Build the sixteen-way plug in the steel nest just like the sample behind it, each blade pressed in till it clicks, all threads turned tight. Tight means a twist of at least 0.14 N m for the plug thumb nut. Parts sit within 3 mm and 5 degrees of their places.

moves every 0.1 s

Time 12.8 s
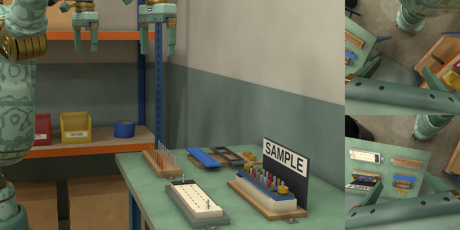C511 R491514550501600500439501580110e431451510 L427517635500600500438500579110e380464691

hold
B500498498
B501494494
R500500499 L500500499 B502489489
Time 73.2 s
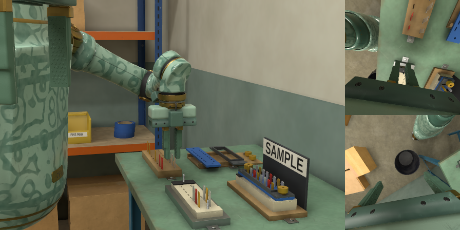C511 R468514355501600499515501599110e397451370 L500578519501600500596499527016e481540587

L484500550e464491545
L485500547
L488502541
L491506533
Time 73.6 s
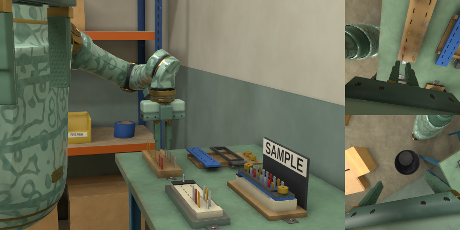C511 R468514355501600499515500599110e397451370 L495578537501600500596500527016e466535605

L494514521
L497521510
L499520504
L499514501
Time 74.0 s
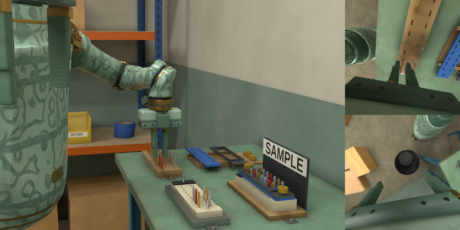C511 R468514355501600499515501599110e397451370 L493586545500600500596500527016e459535609

L500507500
hold
hold
hold
L499500500500500500484
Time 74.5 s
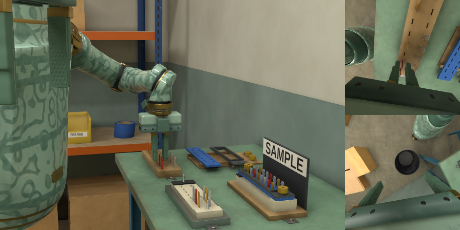C511 R468514355501600499515501599110e397451370 L493588545500600500596500527016e458536609

hold
hold
hold
L500493500
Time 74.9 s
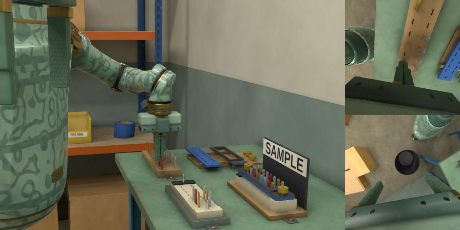C511 R468514355501600499515501599110e397451370 L492588545500600500596500527000e458536609

L500481500
L500472499
L500468498
L503472492
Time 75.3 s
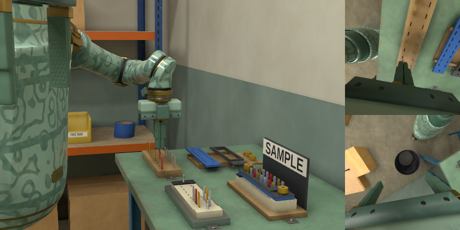C511 R468514355501600499515501599110e397451370 L493577545500600500596500527000e461531609

L507481481
L512491470
L516497460e537515465
L518499454
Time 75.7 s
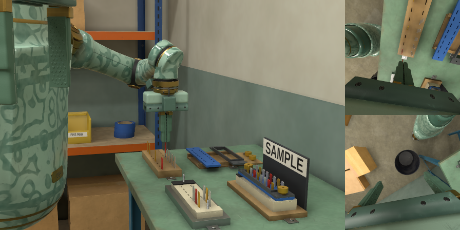C511 R468514355501600499515501599110e397451370 L498572532500600500596500527000e475533599

L519500452
L519500453
L518500452e527505454
L518499452e523505453
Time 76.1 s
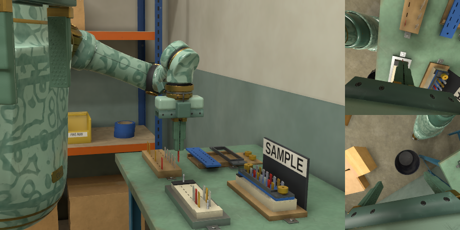C511 R468514355501600499515501599110e397451370 L506572511500600501596500527000e489535579

L519499452e519504453
L518500454
L517502457
L514508464
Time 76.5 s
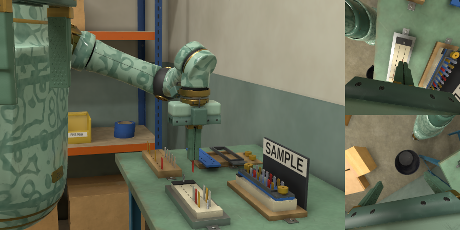C511 R468514354501600499515501599110e397451370 L514572491499600501596500527000e497536559

L511517474
L506522485e491523483
L502521494
L501515499
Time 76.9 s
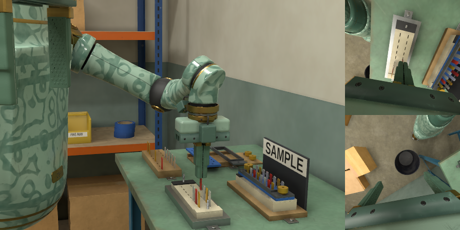C511 R468514354501600499515501599110e397451370 L516579483499600501596500527000e495543550

hold
hold
hold
L500501500
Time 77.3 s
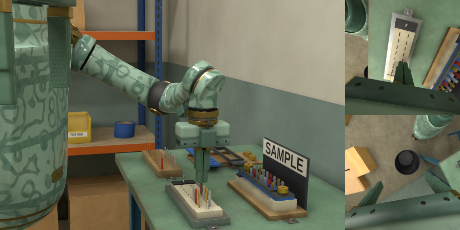C511 R468514354501600499515501599110e397451370 L517582483500600500596500527000e494544550

L500503500
L499504500
L500504500
hold
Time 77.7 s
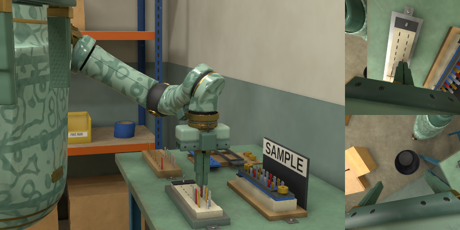C511 R468514355501600499515501599110e397451370 L517583483500600500596500527000e493545549

hold
hold
L499503500
L499508501
L500511500
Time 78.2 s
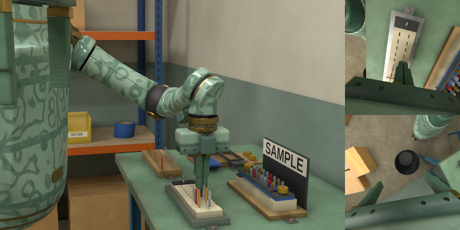C511 R468514354501600499515501599110e397451370 L517585483500600500596500527000e492547549

L500511500
L500509500
L500508500
L500505500
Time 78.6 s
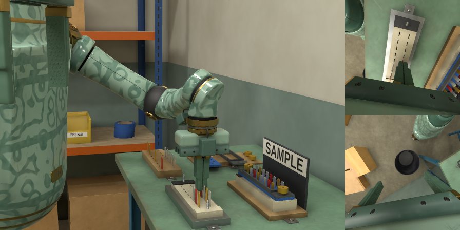C511 R467514355501600499515501599110e397451370 L517586483500600500596500527000e492548549

L500502500500500500515
L500501500
hold
hold
